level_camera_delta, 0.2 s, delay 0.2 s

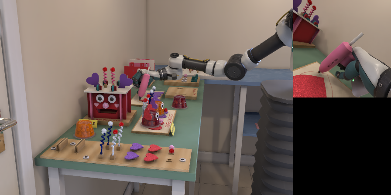R -58 366 1515, -67 72 -15, -72 -69 -11, 4, tips 15 17 125, 20 33 100, 6 39 104, -8 23 73, -18 33 96. Base. Camera 434, 0 27 96, 100 0 0

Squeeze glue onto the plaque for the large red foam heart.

R501494502500500500497t500502500i499500500m500497498r500501492l501500500 B500500500
